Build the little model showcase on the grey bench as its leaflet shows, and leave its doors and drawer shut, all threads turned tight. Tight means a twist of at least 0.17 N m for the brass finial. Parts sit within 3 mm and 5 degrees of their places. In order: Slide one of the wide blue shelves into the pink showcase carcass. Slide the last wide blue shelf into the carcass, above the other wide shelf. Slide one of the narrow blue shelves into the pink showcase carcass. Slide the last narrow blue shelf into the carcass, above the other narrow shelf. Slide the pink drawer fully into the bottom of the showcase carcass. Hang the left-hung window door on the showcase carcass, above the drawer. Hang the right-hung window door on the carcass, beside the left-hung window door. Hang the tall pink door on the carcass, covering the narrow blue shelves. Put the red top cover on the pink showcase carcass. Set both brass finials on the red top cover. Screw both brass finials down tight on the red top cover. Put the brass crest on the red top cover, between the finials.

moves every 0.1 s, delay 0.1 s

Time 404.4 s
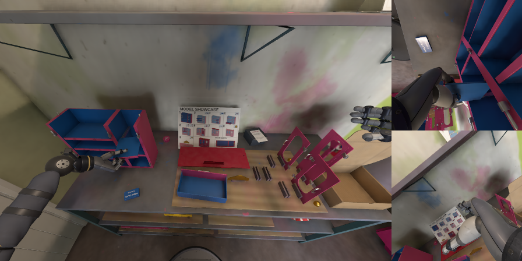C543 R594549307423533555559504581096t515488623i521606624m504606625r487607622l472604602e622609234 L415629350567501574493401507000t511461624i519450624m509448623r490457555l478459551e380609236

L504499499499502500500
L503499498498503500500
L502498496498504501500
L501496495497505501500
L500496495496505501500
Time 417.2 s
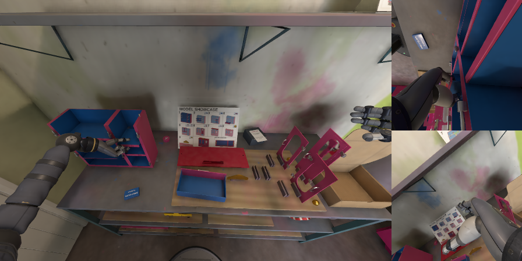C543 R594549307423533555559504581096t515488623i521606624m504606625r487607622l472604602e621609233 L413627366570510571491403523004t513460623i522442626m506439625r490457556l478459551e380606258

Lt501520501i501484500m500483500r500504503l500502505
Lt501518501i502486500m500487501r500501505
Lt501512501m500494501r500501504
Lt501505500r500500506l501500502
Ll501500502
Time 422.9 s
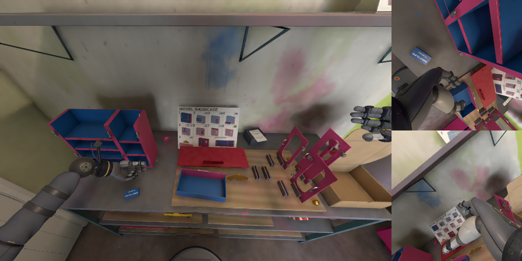C543 R594549307423533555559504581096t515488623i521606624m504606625r487607622l472604602e621609234 L438639337594520527526406478040t515481624i523426626m506425626r490460566l478461559e378608240

L512496496502506503500
L517495494502508505500t500492499i500505499m500504499r500500499
L523493493502512507500t500499500i501500500m500500499r500500501
L527492493503514508500m500499500r500500501
L529493494503515509500i500498500
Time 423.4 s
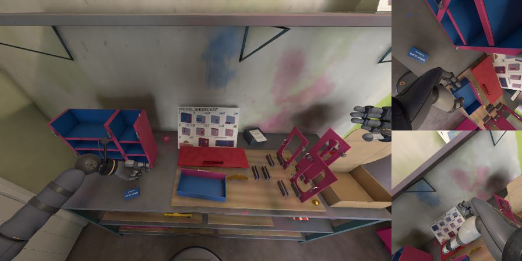C543 R594549307423533555559504581096t515488623i521606624m504606625r487607622l472604602e621609234 L447637333595528513531410470027t515474624i524432625m506432625r490460566l478461559e379607246

L530494496503516509500
L530495499504517509500
L530497502503517509500
L529498505503516509500
L528500509503516509500
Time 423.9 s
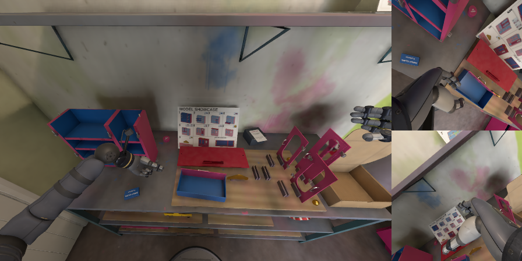C543 R594549307423533555559504581096t515488623i521606624m504606625r487607622l472604602e621609234 L463635331589544486534418455030t515475624i523431625m506430625r490460567l478461559e386610262

L528503512503516509500
L527505515503517508500
L526507518503517508500
L525509520504516509500
L525511521504516509500
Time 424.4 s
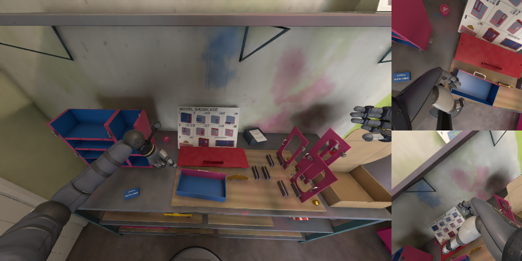C543 R594549307423533555559504581096t515488623i521606624m504606625r487607622l472604602e621609234 L477638338572559464530426440030t515475624i523431625m506430625r490460567l478461559e401611282

L525512522503516508500
L524513522503516508500
L523514521504516508500
L523514518504517508500
L523514515504517508500
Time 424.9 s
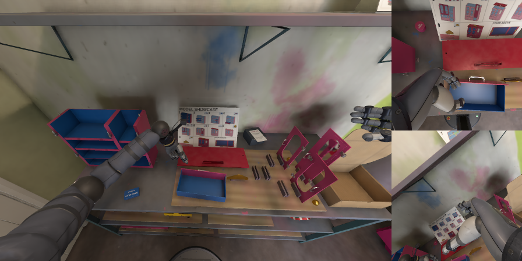C543 R594549307423533555559504581096t515488623i521606624m504606625r487607622l472604602e621609233 L489646349548571449520434427030t515475624i523431625m506430625r490460567l478461559e419607298

L523513512504516508500
L523513509504516508500
L523512504504517508500r500500499
L523511500504517508500
L522510496504516507500
